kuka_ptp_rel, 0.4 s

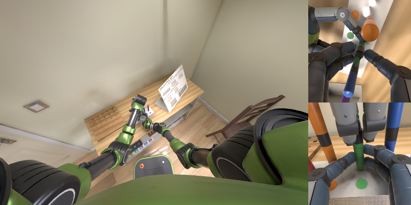R joints -19 3 53 113 -54 -37, 542 48 65, 88 46 -11, 46 -89 0, 8, tips 0 -13 144, 12 12 146, -12 12 146. L joints -24 14 83 -29 -81 -117, 548 51 110, -9 -8 -99, 78 61 -12, 15, tips 0 16 145, 12 -16 146, -12 -15 146. Torso joints 747. Base. Camera 103 -11 939, 53 -8 -84, -15 -99 0

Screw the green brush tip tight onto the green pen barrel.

R: PTP_REL {A1 -0.02, A2 -0.06, A3 0.10, A4 0.00, A5 0.03, A6 0.01}
R: GRIP(0.0)
L: PTP_REL {A1 -0.08, A2 2.44, A3 -3.40, A4 -2.09, A5 -10.73, A6 18.56}
L: GRIP(7.9)
L: SET_thumb({thumb_x 0.0, thumb_y -2.4, thumb_z -1.6})
L: SET_index({index_x 0.0, index_y 2.1, index_z -1.1})
L: SET_middle({middle_x 0.0, middle_y 1.6, middle_z -1.2})
